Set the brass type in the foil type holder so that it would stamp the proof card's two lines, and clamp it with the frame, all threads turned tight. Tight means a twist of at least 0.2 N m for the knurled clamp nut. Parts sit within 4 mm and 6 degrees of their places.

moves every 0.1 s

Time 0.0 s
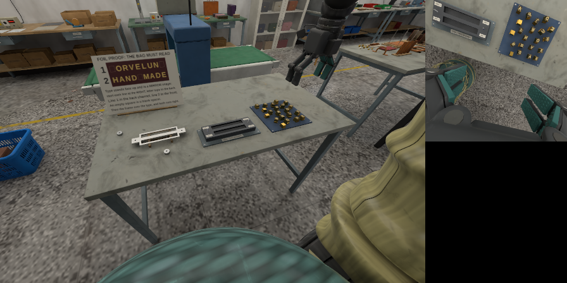C546 R582562385500600500593500536112e544450284

hold
B502500494
B507500480
R501500500 B514500462
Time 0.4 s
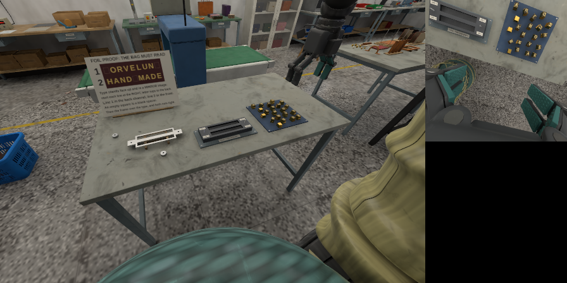C546 R582562385500600500593500536112e544450285

R502501500 B519499448
B521499441
B520499444
B516499453
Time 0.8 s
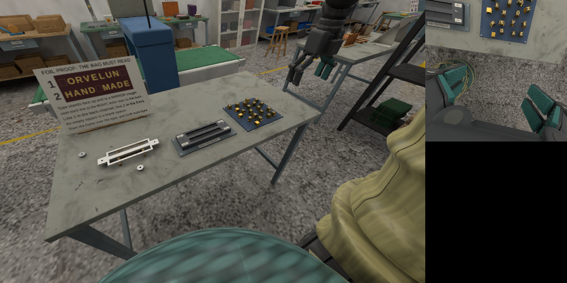C546 R582563385500600500593500536112e544450284

B511500469
R499499499
R497499500
hold
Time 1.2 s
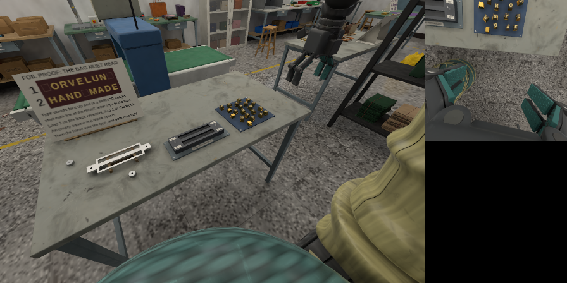C546 R581562385500600500593500536112e545450284

hold
hold
R493506504499492502460e497502509
R485513507498482505460e494505519
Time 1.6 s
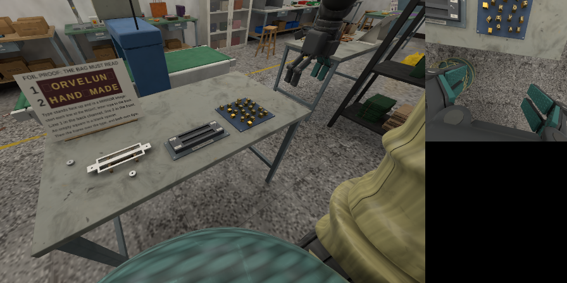C546 R579564386498600499590503543105e544450286

R479520511497475507460e493508526
R476523513497471509460e495510529
R474526514499466511460e512509529
R472528515500463513468e538507526
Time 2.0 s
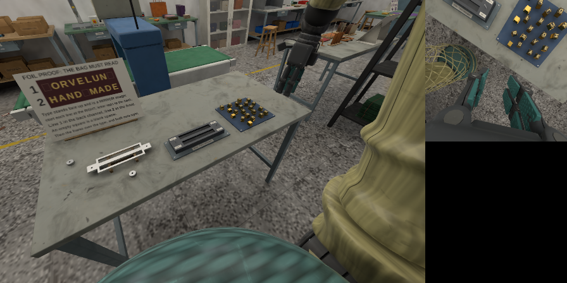C546 R569575392486599491559515579029e544454298

R472528514501462514500e557509525
R473528514502461515500e565514525
R473526514504461517500e567519527
R475524514506462518500e565524528
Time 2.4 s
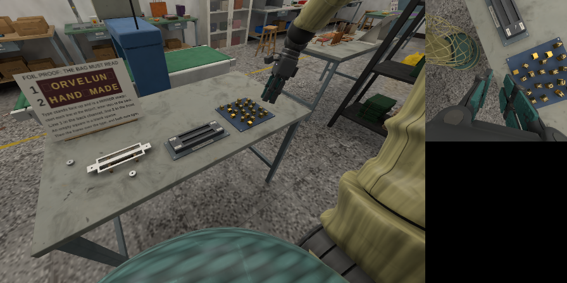C546 R557587398471594482501520598025e569460310

R478522513507466517500
R482519512507469516500
R485512511507474515500
R488507508506479513500
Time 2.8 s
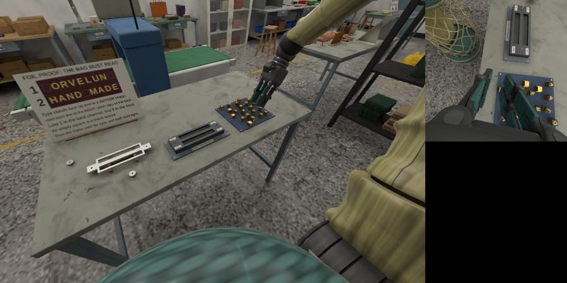C546 R550594403460588475456506590025e591471320

R492502505504487508500
R495500502503494504500
hold
hold
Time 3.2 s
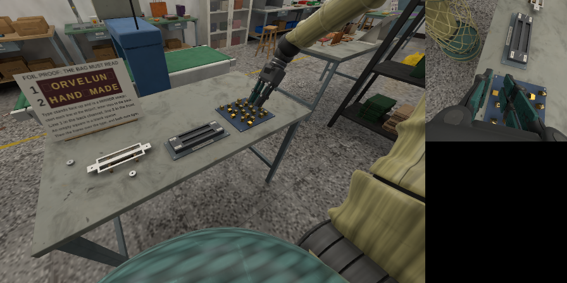C546 R548594404458587474448500585025e598476323

R500499500500500500500
hold
R499501501
R498511502
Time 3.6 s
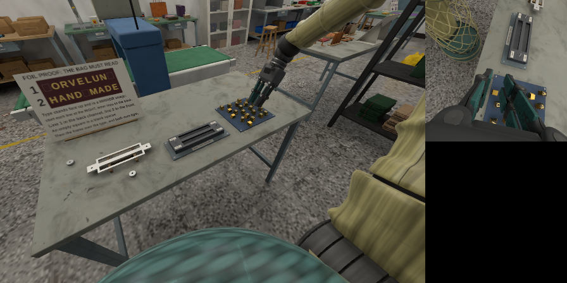C546 R548595404458587474448500585025e598476323

R497523505e498510515
R497533507500499501500e497515522
R497537508
R497535507
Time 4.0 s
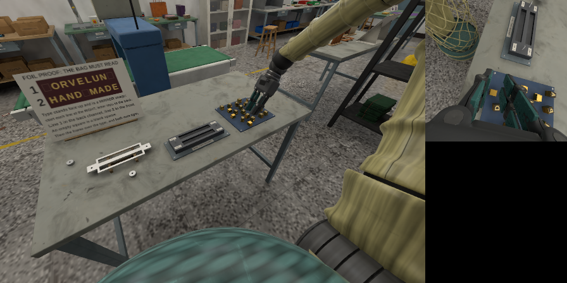C546 R547609407457586473447500585025e597482331

R497530506
R497523504
R498516503
R498507501500500500500
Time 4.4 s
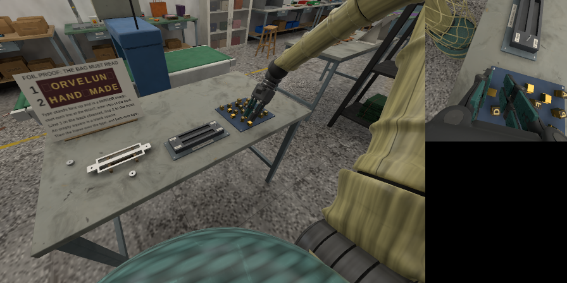C546 R546619409457586473447500585025e597488338

hold
hold
hold
R501500500
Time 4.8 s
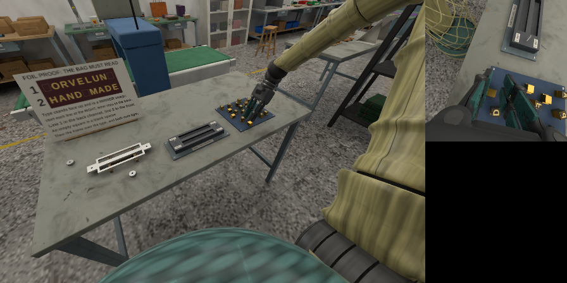C546 R546618409457586473447500585025e597488339

hold
hold
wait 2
R500503499
R500507499501500499500
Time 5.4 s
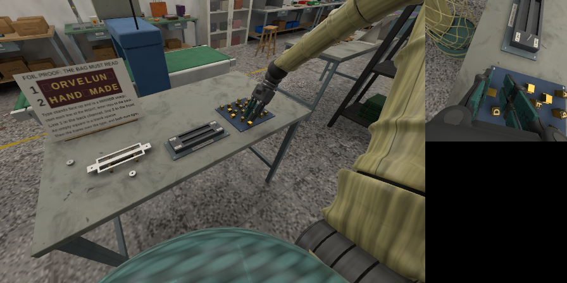C546 R546619409457586473447500585025e597488339

R500511499
R499512499
R499510499
R500506500
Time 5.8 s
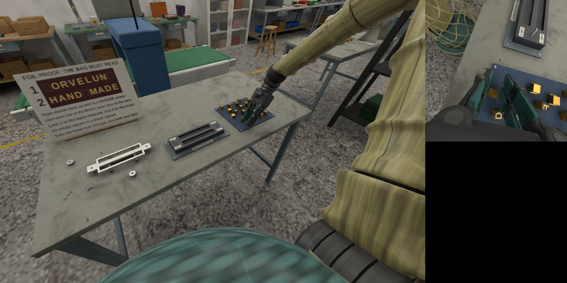C546 R546624408458587474447500585025e597490341

R500503500
hold
hold
R499499499500500500475
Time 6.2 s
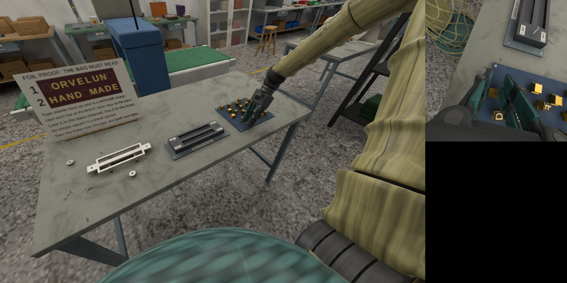C546 R546625409458587474447500585025e597491341

hold
hold
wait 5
R499499500
R498499500
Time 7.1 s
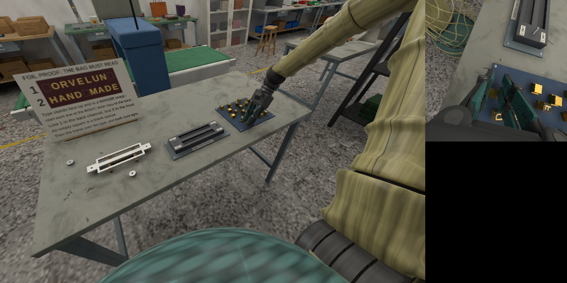C546 R546625409458587474447500585019e597491341

hold
hold
R500499499
R500498499e497498499
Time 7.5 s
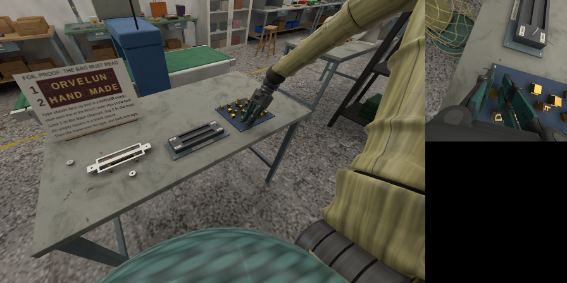C546 R545625408458587474447500585019e597491341

R500491499e497495496
R498483499e498491492
R495477499e497488490
R489474498e493487489
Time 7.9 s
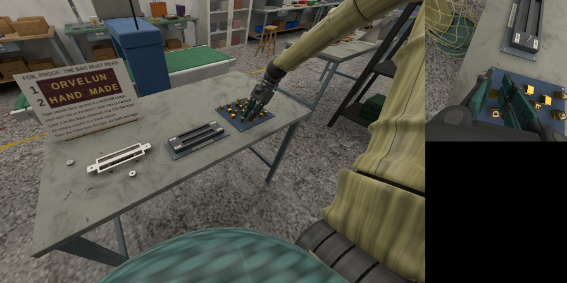C546 R544617408458587474447500585019e596487338

R473476495e485486492
R455479492e477485495
R441487489500499500500e470488501
R434494488e466492505
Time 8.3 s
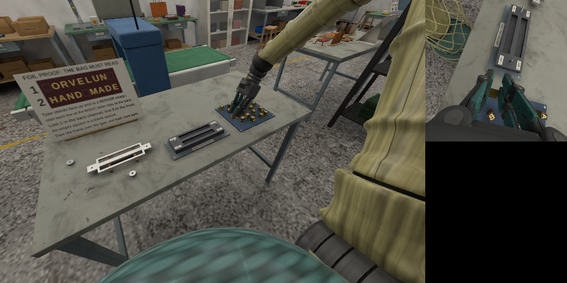C546 R524610405459587473446500584019e586481336

R433499488e464495507
R434500489500500501500e464497508
R440500489e467498508
R451500491500499501500e473499506
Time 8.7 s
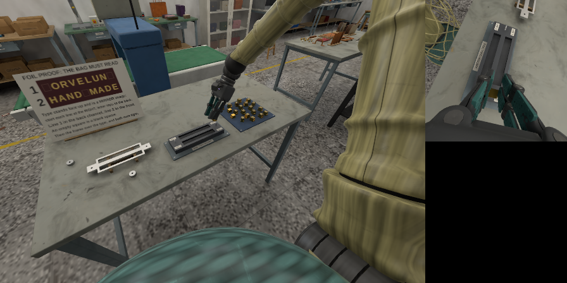C546 R497610400459587473446500584019e570479339

R469501494
R485501498
hold
R499499499
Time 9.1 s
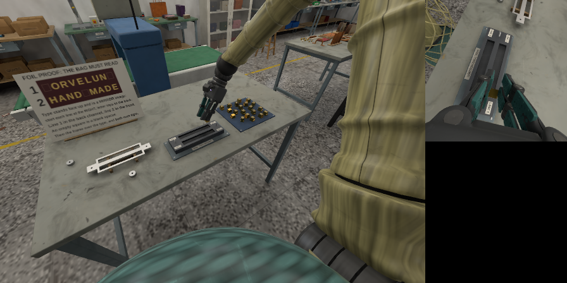C546 R491611399458587473445500584019e565479340

hold
hold
hold
R501500500
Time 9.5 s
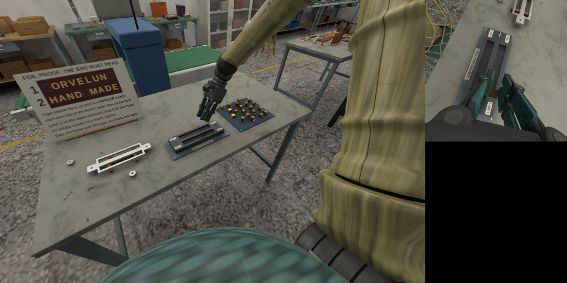C546 R491610398458587473445500584019e565479340

R502500500
R502500500
hold
R500500500
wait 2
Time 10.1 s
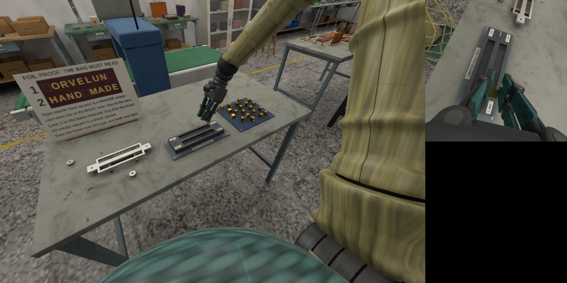C546 R492611399458587473445500584019e566480340

R500501500
R500503499
R500505499
R500505499500501500500
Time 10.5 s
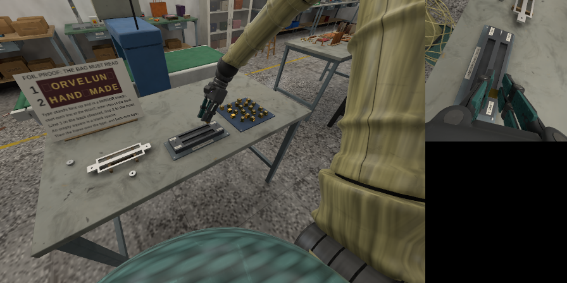C546 R492612398458587473445500584019e566480341

R500505499
R500505499
R499505499
R499505500
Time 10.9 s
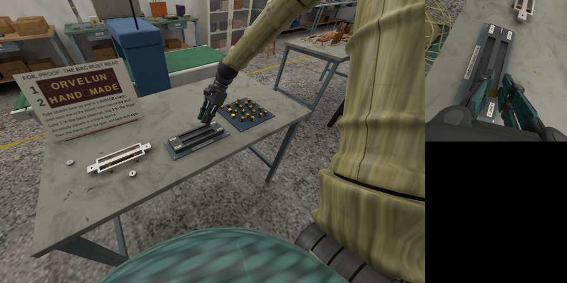C546 R491615398458586473446500584019e566481342

R500505500
R500505500
R500505500
R500505500
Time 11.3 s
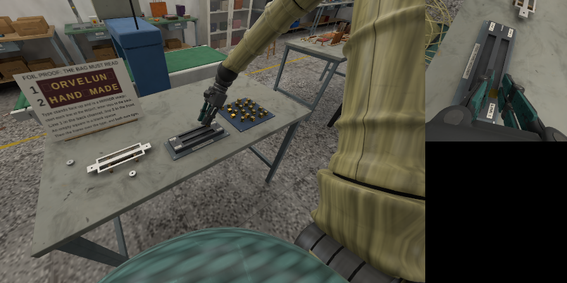C546 R492617398458586473446500584019e566482344

R500505500
R500506499
R499506499
R500505500
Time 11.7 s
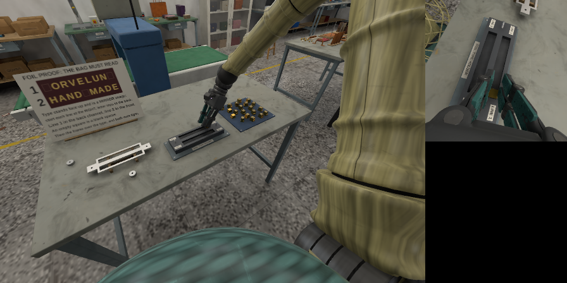C546 R491620398458586473446500584019e566484345

R501504501
R502503501
Re496500500
hold
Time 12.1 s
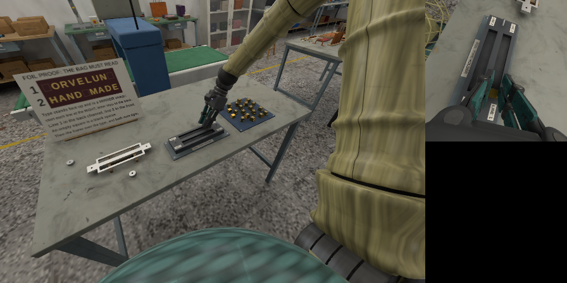C546 R492621399458586473446500584019e565484346

hold
R500501500
hold
hold
R500500500
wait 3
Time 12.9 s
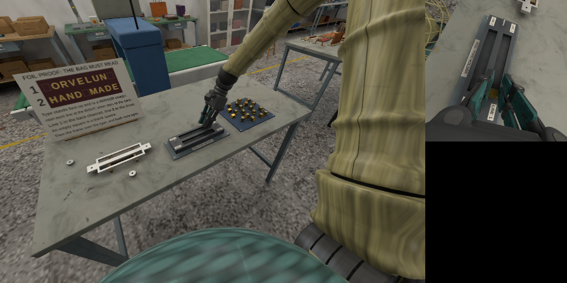C546 R492621399458586473446500584019e565484346

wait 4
R500500500500500500510
R500500500500500500506
hold
hold
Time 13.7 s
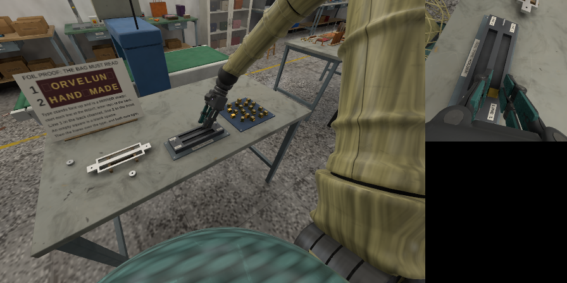C546 R492621399458586473446500584025e565484346

hold
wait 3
R499499499
R498499499
hold
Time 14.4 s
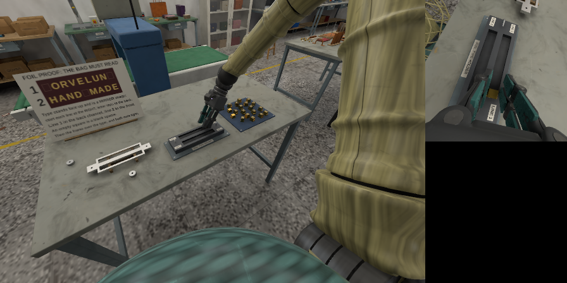C546 R492621398458586473446500584025e565484346

hold
R500499500
R500496500
R500492500
R502489502
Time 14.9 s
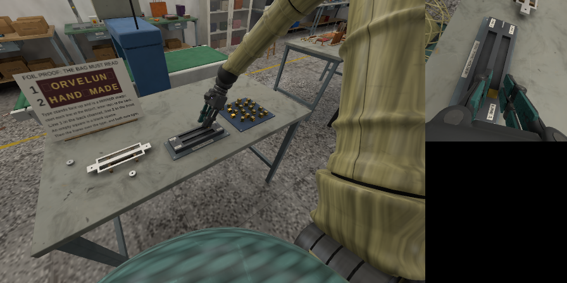C546 R492619398458586473446500584025e565483345

R507487505
R519487513
R530489522
R540494529e517507503
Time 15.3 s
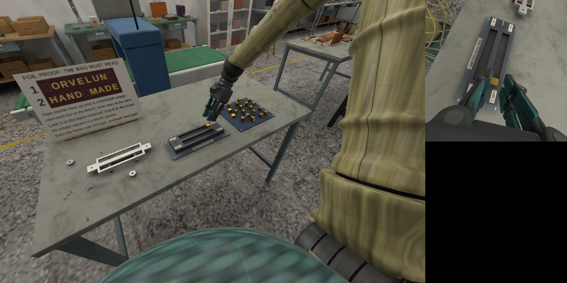C546 R500614404458586473446500584025e570483343

R545498533e518511507
R549500536e520515510
R553500539e522517511
R555501539e521520512
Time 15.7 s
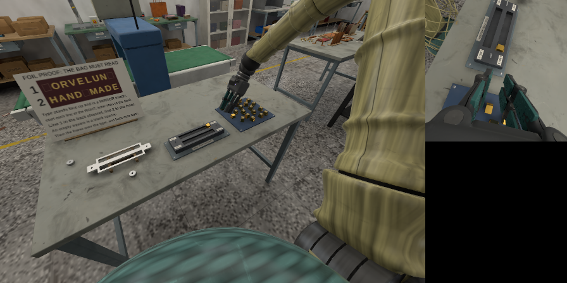C546 R521613420457586473446500584025e579489347

R554501539e519521512
R550502537
R546504534
R540507529
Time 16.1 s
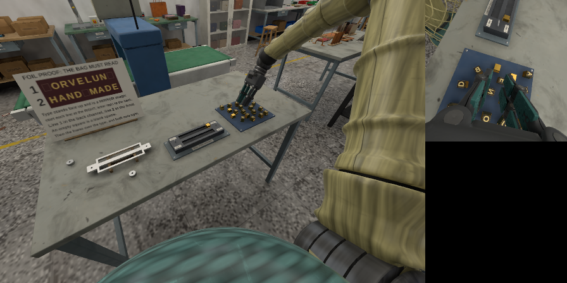C546 R543614436457586472446500584025e587499352

R533510524
R520510515
R508509506
R501504501
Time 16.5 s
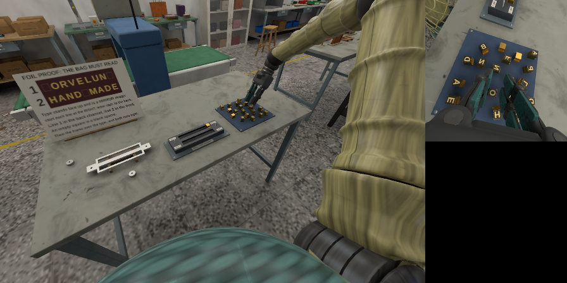C546 R553618443457586472446500584025e591506356

hold
hold
hold
R499503500
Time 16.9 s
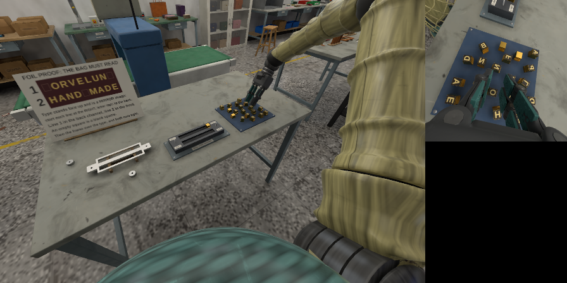C546 R553618443458586473446500584025e591506357

R498507500501499499500e494502504
R499511500
R499512500500500500500
R500510500
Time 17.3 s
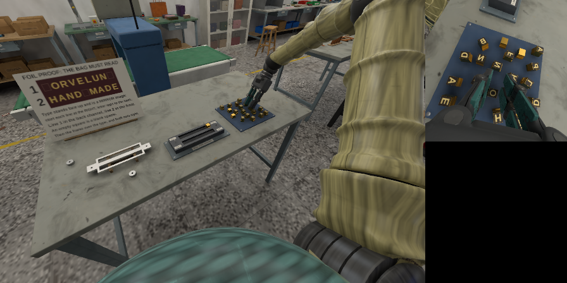C546 R553623444458587473445500584025e590508358

R500506500
hold
hold
R499499499500500500475
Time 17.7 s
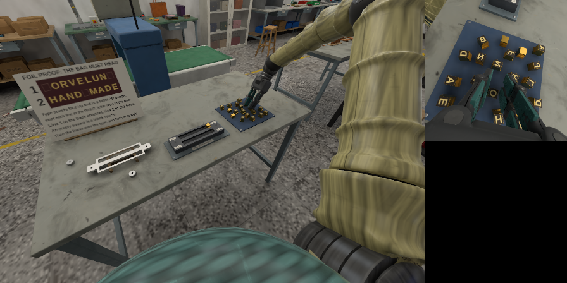C546 R553624444458587473445500584025e590509359

hold
hold
hold
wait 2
R500492500
